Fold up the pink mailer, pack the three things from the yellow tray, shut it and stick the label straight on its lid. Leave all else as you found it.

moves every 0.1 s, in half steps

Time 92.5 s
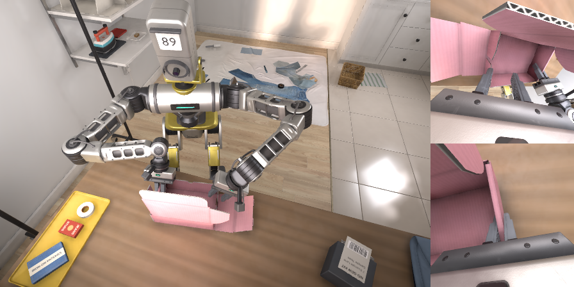C550 R444706354492588453401498514009e376658377 L497683344457590507411457512028e570632394

L451504504497500492500
L463510504499500492506
L490504497501500494500
L518492488498500496518
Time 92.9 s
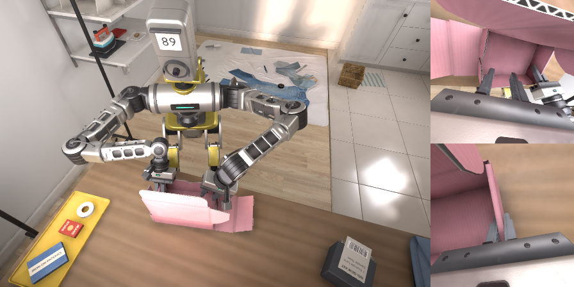C550 R444706354492588453401498514009e376658377 L492683344462592506408462513048e564629391

L551480478499500494500
L574472470499500492506
L590474468
L600482471500500498489
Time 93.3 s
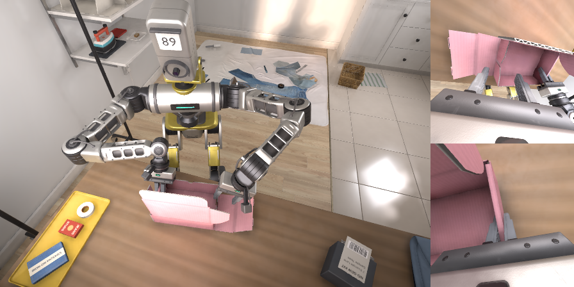C550 R444706354492588453401498514009e376658377 L509678338466594505407466513056e568629394

L605496480501500506500e537512528
L604508488503500512489
L600514492502500514500
L589516492502500514496
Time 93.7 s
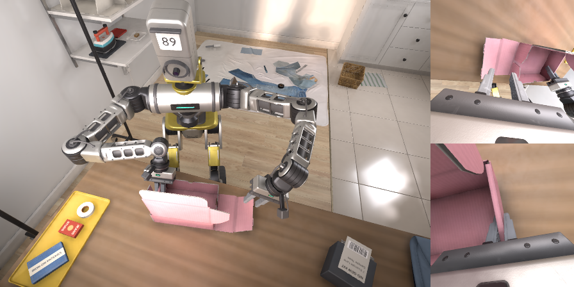C550 R444706354492588453401498514009e376658377 L531679336458590506410457513030e576633400

L567512494503500510500
L541508497501500506500
L516504498
hold
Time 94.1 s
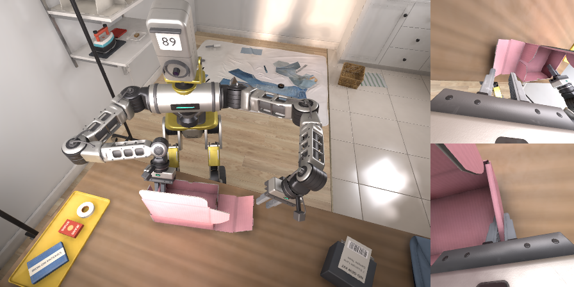C550 R444706354492588453401498514009e376658377 L538680336454588507412453512030e579637402

L500502498
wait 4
L500502496
hold
hold
hold
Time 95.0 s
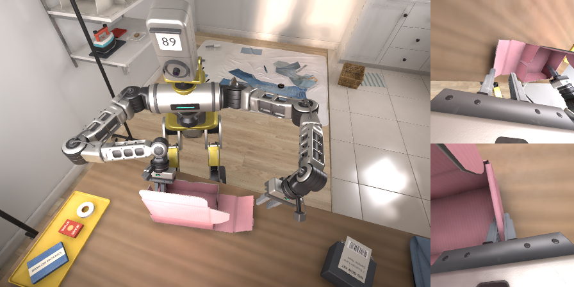C550 R444706354492588453401498514009e376658377 L538680335454589507412453512030e579637402

L500512498498506500508
L502524498494514499525
L502540498490520497500
L500550500489522495509
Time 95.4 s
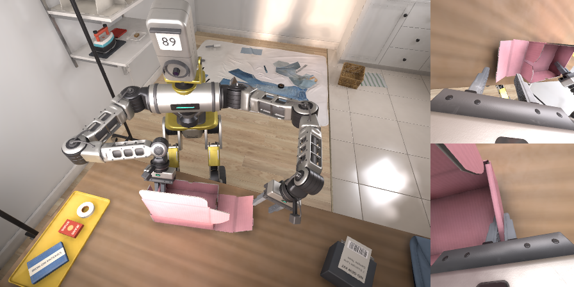C550 R444706354492588453401498514009e376658377 L539687335456590507414456524064e579639402

L489548505493512495500
L479538510500498496500
L472532513506484497500
L468530512510478497500
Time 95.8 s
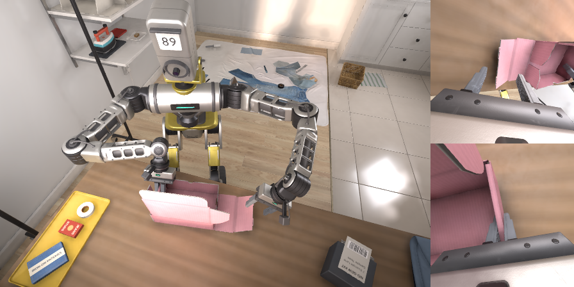C550 R444706354492588453401498514009e376658377 L534695338459591506411458520064e580641402

L471536509508482499500e498500498
L477544505504490500500
L486538502502496500500
L492528501
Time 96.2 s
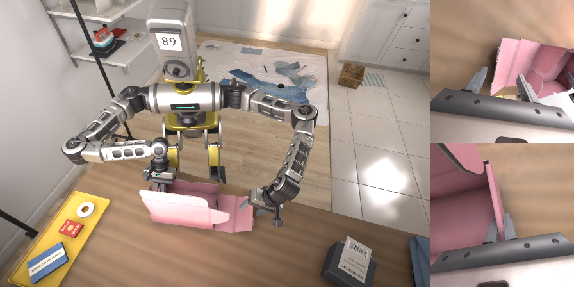C550 R444706354492588453401498514009e376658377 L530703339459591506410458513064e580642402

L486516500
L482506502
L480500502
L478494501
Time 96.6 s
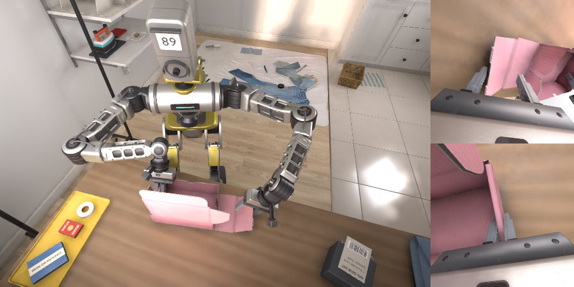C550 R444706354492588453401498514009e376658377 L526704340459591506410458513064e579643401

L470464502502500504500
L461436504501500508500
L455436505501500508500
L451452506
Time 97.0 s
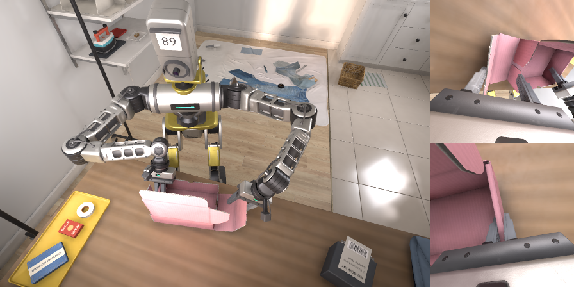C550 R444706354492588453401498514009e376658377 L517692341455589507412454513064e578639400

L443458507502500502500
L439460507500500502488
L439468507500500500500e474472483
L441480507500500496488
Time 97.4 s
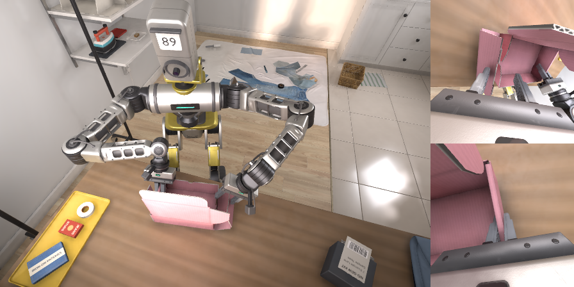C550 R444706354492588453401498514009e376658377 L504684343455589507412454512041e573634397

L443488507499500494500
L445496508499500494487
L451506506
L463510504500500498506
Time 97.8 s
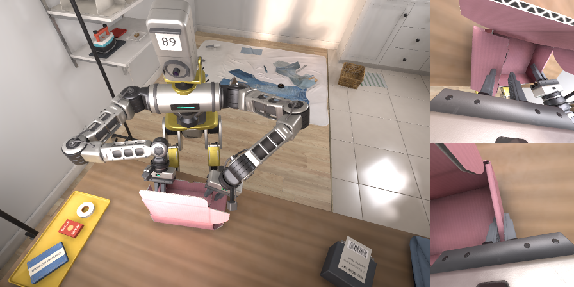C550 R444706354492588453401498514009e376658377 L493683344458591506410458513028e567631392

L490504497500500498500
L520494488500502496517
L551480476499500492500
L574472468497500488505
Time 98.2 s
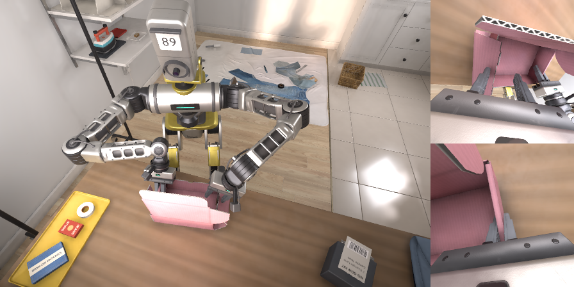C550 R444706354492588453401498514009e376658377 L499681341463593506408463513056e566630392

L590476468
L600484471500500496489
L605496478502500504500e533512526
L604508486503500512486e539520529
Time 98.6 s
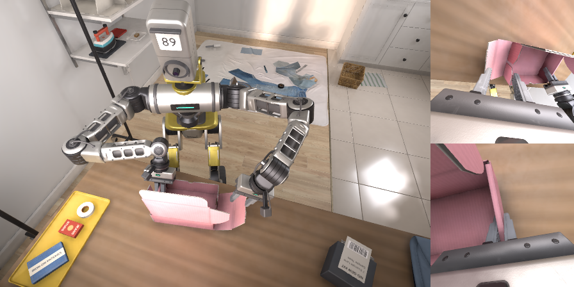C550 R444706354492588453401498514009e376658377 L521678336463593506408462513034e572631397

L600514492502500514500
L589516494502500514496
L565512496501500510500
L541508495501500506500
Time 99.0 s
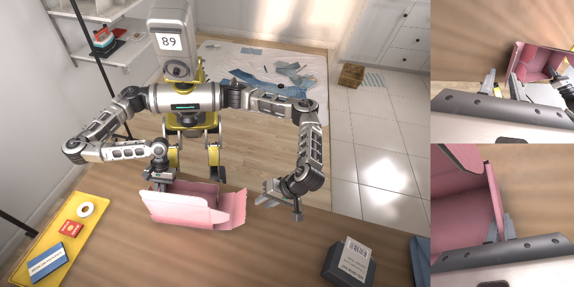C550 R444706354492588453401498514009e376658377 L538680335454589507412454513030e579636402

L517504496
hold
hold
L498512502500498502500
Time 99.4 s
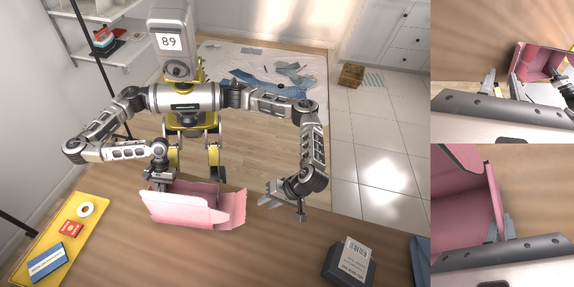C550 R444706354492588453401498514009e376658377 L539681335454588507413453513030e579637402

L496528504497496508497
L491552507492494515500
L483568510489492521510
L466566514489488525503
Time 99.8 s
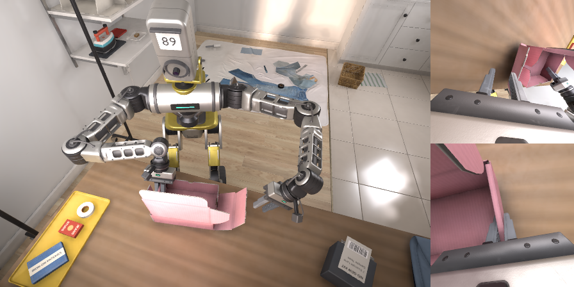C550 R444706354492588453401498514009e376658377 L536692337443582499418444511039e584643407

L448552514487486525512
L434526512485486524500
L428502510485486522521
L428486510490488519500e510500519
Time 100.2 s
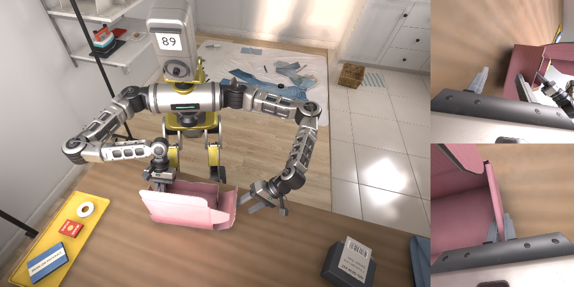C550 R444706354492588453401498514009e376658377 L522696340431570484428431510059e588649414

L430480510492490515509
L433484508495494511500
L435488508497496506503
L433494508500500500500
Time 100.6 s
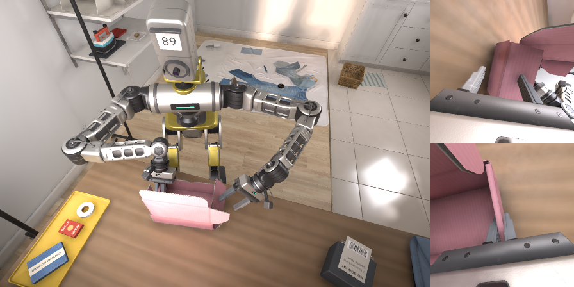C550 R444706354492588453401498514009e376658377 L507693342427565479432427509071e588648413

L435498508499500494500
L441506507498500486500
L451516506497500477503e466456460
L466526502496500469500e464450462
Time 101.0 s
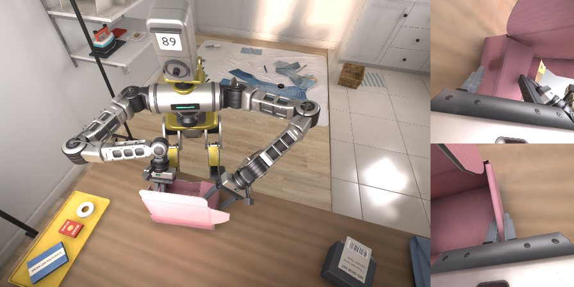C550 R444706354492588453401498514009e376658377 L495695344436573477423437510074e583642406

L478532497494498467494
L489540493490496467500
L497544490486496464483
L505542489486496464500
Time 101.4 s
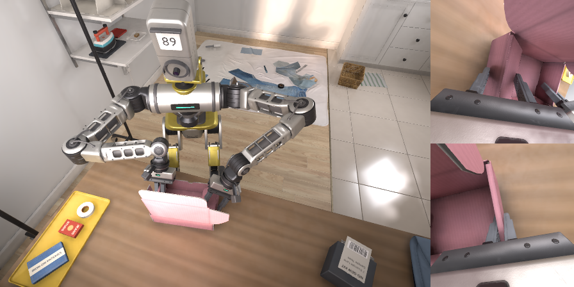C550 R444706354491588453401498514009e376658377 L494702342458585469409460513053e574632398

L505540489488496466490
L512532485488496468483e465488474
L512522487487498472490e476500479
L511512489490498481494
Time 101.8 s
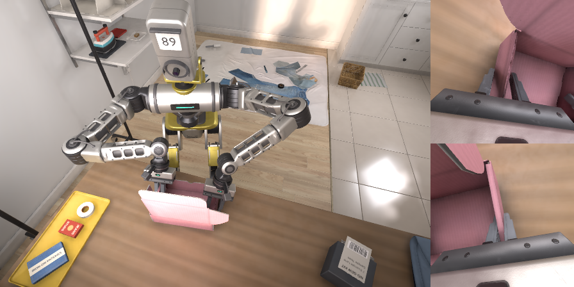C550 R443706354491588453401498514009e376658377 L496707340478589460403482514031e566628393

L511506491494498485489
L513502491496498485500
L511498491494498483490
L513496489492498483500
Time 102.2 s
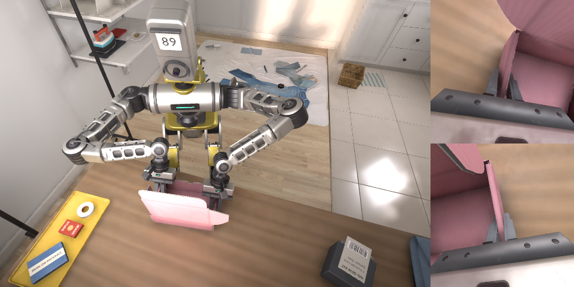C550 R444706354491588453401498515009e376658376 L497708340488589456401494514017e563627391

L511494491492500483500
L511500491
L509510493
L507516495
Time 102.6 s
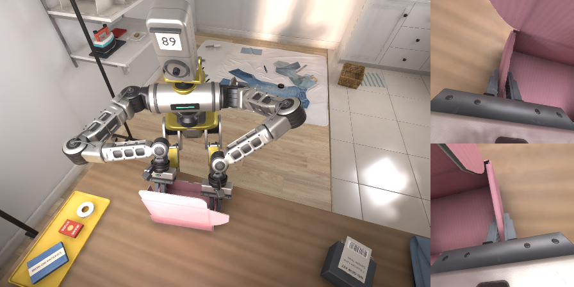C550 R444706354491588453401498515009e376658376 L498707339492588454401499514016e561626390

L507522495e503518494
L507528495500498498500e507528493
L507532495500498498492e507532491
L507530495498498500485e505526493
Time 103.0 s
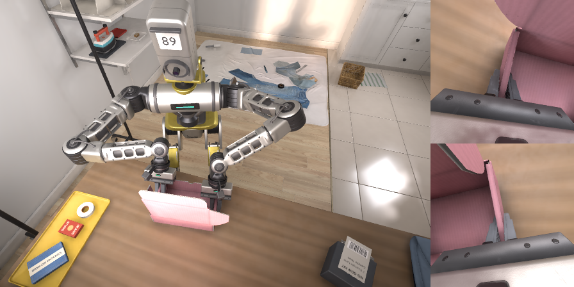C550 R444706354491588453401498515009e376658376 L498709339494589455401500513009e561628389

Le503522494
hold
L501528494496500500497
L503530494
L503534494
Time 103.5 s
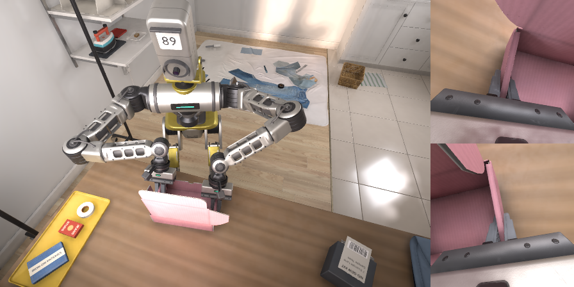C550 R444706354491588453401498515009e376658376 L498709339494589455401500514009e562629389

L503538494
L503542494496498500509
hold
hold
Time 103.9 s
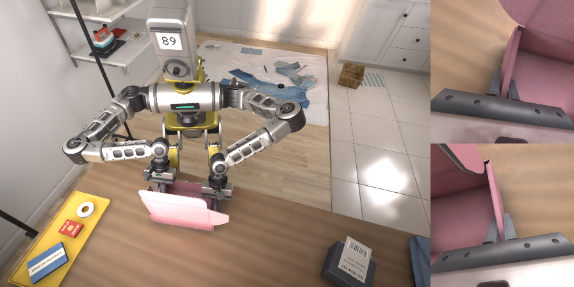C550 R444706354491588453401498515009e376658376 L498710340494590456401500514010e561629389

hold
hold
L503534492492500501500
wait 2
L503516488492502501514
L504500484
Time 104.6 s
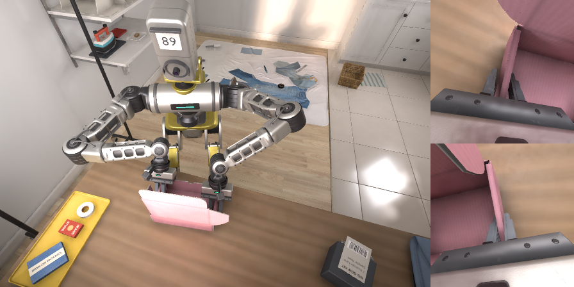C550 R444706354491588453401498515009e376658376 L498709340494590457401500515024e561629389

L504496482490502501500
L502498486
L502492498
L503478506498500502500
